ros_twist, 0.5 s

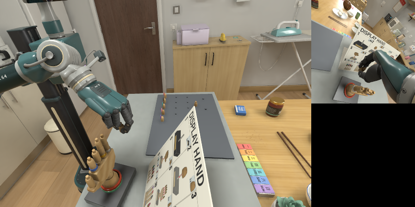R 393 -507 228, 4 -3 -100, 88 -46 5, 7, tips 15 35 124, 24 57 125, 7 58 125, -10 42 56, -22 42 51. Base. Camera 498 -838 513, -1 83 -55, 100 -5 -9

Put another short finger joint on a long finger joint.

twist: {linear: {x: -0.136, y: -0.088, z: 0.000}, angular: {x: -0.02, y: -0.01, z: 0.02}}
gripper: {position: 0.000}
thumb: {thumb_x: 0.000, thumb_y: 0.000, thumb_z: 0.000}
index: {index_x: 0.000, index_y: 0.000, index_z: 0.000}
middle: {middle_x: 0.000, middle_y: 0.000, middle_z: 0.000}
ring: {ring_x: 0.000, ring_y: 0.000, ring_z: 0.000}
little: {little_x: 0.000, little_y: 0.000, little_z: 0.000}
cmd_vel: {linear: {x: 0.000, y: 0.000}, angular: {z: 0.000}}
